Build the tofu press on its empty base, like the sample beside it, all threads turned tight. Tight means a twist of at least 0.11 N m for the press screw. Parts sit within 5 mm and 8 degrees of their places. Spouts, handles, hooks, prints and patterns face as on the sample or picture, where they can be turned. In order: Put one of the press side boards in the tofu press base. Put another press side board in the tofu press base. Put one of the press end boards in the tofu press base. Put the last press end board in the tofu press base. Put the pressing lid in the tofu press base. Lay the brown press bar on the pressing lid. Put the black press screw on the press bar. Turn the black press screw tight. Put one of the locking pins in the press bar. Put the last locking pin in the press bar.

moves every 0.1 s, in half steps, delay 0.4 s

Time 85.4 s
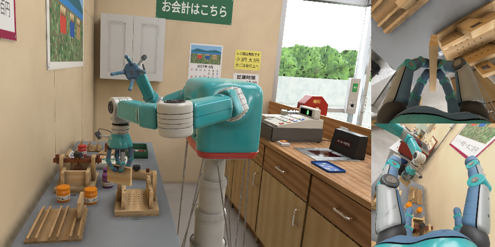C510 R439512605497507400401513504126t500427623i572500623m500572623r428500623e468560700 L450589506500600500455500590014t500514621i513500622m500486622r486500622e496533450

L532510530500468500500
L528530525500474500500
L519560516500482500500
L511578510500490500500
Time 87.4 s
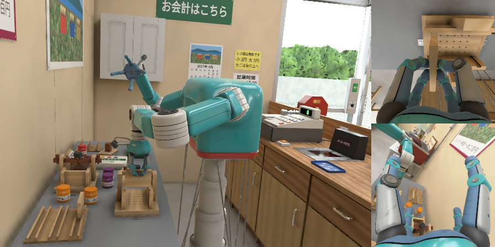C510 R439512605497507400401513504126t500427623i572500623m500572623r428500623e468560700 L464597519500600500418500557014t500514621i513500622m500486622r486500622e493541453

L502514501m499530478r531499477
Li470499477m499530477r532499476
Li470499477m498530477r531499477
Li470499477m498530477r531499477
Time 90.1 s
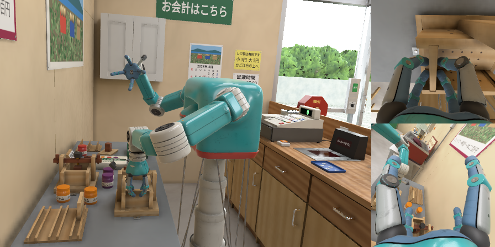C510 R439512605497507400401513504126t500427623i572500623m500572623r428500623e468560700 L464616519502600499418502557024t500519622i519500623m500481623r481500623e494551455

L473432491501500512500
L452448485501500516500
L431470481501500521500
L420490477501498521500
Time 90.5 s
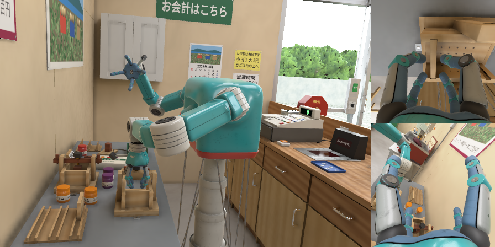C510 R439512605497507400401513504126t500427623i572500623m500572623r428500623e468560700 L463606519500600499418501557038t500525623i526500623m500475623r474500623e493546454

L412502476500498513500
L408508474499500506500
L410512475499500497500
L412516476499500488500
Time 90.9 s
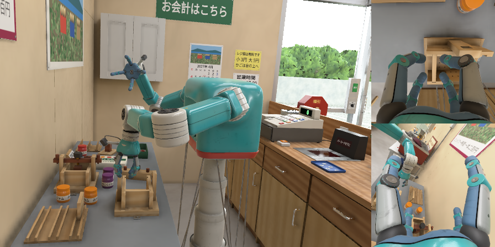C510 R439512605497507400401513504126t500427623i572500623m500572623r428500623e468560700 L451597515488599500418490556038t500525623i526500623m500474623r474500623e493540453

L421520478499500484500
L436524481500498482500
L452520485501498485500
L465514489500500491500
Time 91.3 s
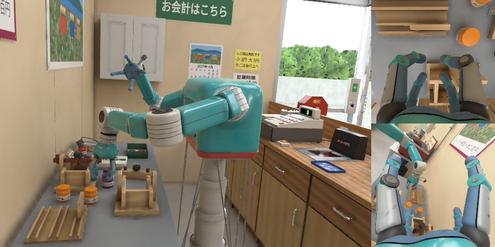C510 R439512605497507400401513504126t500427623i572500623m500572623r428500623e468560700 L431600509486599499418489556038t500525623i526500623m500474623r474500623e489541457

L483506494500500496500
hold
hold
L502500501
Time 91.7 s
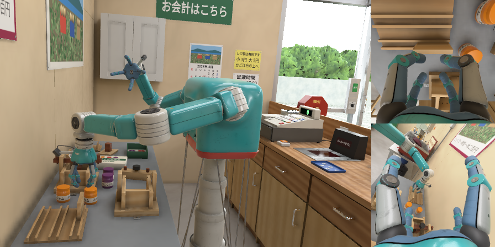C510 R439512605497507400401513504126t500427623i572500623m500572623r428500623e468560700 L418605506499600500417499555038t500525623i526500623m500474623r474500623e480543467

L502516501
L504534502
L505548503501500503500
L504550502
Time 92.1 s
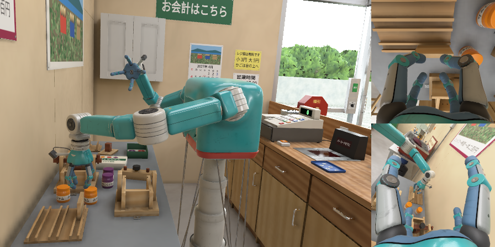C510 R439512605497507400401513504126t500427623i572500623m500572623r428500623e468560700 L416605505500600500417500555038t500525623i526500623m500474623r474500623e479543469

L502542501
L502532501
L502516501
hold
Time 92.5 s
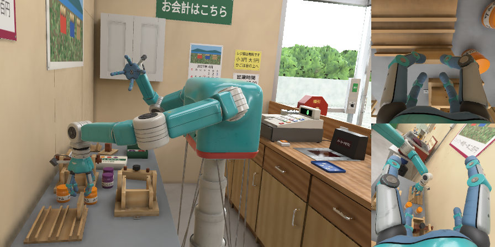C510 R439512605497507400401513504126t500427623i572500623m500572623r428500623e468560700 L417614506499600500417499555038t500525623i526500623m500474623r474500623e479547470

hold
L501498498t500497500i497500500m500503500r504500500
L502500496t500496500i496500500m500504500
Lt500496500r504500500
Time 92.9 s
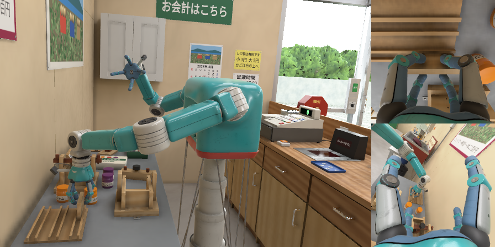C510 R439512605497507400401513504126t500427623i572500623m500572623r428500623e468560700 L417620506499600500417499555038t500525623i526500623m500474623r474500623e479550472

Lt500496500i496500500m500504500r505500500
Lt500496500i496500500m500504500
Lt500496500i496500500m500504500r505500500
Lt500496500i496500500m500504500r505500500
Lt500496500i496500500m500504500r505500500
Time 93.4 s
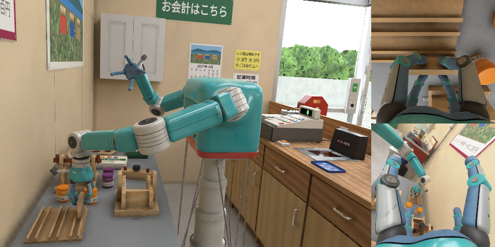C510 R439512605497507400401513504126t500427623i572500623m500572623r428500623e468560700 L417620505499600500417499555031t500522623i523500623m500477623r478500623e479551472

L500494500t500498500i496500500m500504500r505500500
L500488500t500501500i496500500m500504500r500500499
L502472501t500499500i499500500m500501500r503500499
L502454501t500489495i487500493m500513493r516500492
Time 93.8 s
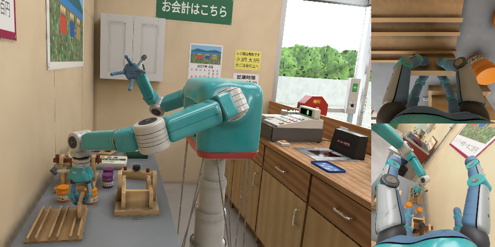C510 R439512605497507400401513504126t500427623i572500623m500572623r428500623e468560700 L417620505499600500417499555022t500517623i519500623m500482623r483500623e479551472

L502432501t500480489i475500484m500524484r527500483
L504416502t500476484i469500477m500531477r533500476
L508406506500506500500t500478485m500529479
L515410514498514499500r531500476
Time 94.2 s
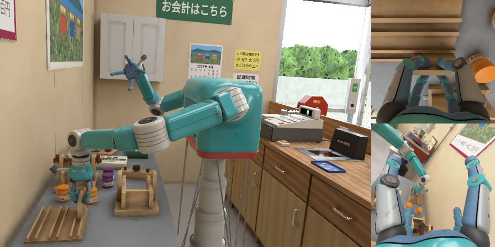C510 R439512605497507400401513504126t500427623i572500623m500572623r428500623e468560700 L417618505499600500417499555020t500517623i517500623m500484623r484500623e479549471

L520434522498522499500
L527460527501528498500
L533474532501532498500
L533474537500536500500
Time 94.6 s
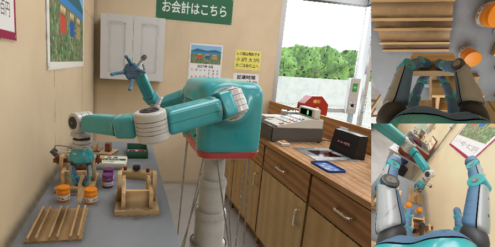C510 R439512605497507400401513504126t500427623i572500623m500572623r428500623e468560700 L417602506499600500418499557014t500513622i514500622m500486622r486500623e479541468

L535474538500536500500
L536476536500536500500
L534478535500536500500
L533478537500536500500
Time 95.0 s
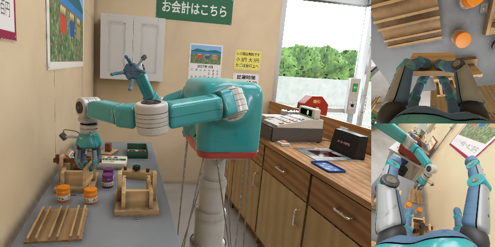C510 R439512605497507400401513504126t500427623i572500623m500572623r428500623e468560700 L422591511500600500430500572014t500513622i514500622m500486622r486500623e479536466

L533484537501536498500
L534492535501534498500
L534496535500534500500
L536496536500536500500
